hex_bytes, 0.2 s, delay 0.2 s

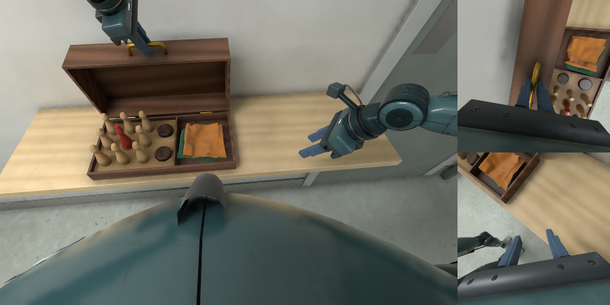R 204 426 320, -42 87 27, 56 1 83, 50. L -207 278 519, 15 91 39, 7 38 -92, 14. Base. Head -5 55. Camera 1406, 0 82 57, 100 0 0

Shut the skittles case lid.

8008008008008008008B48088BE7C182B80C81EE0E800800800800800
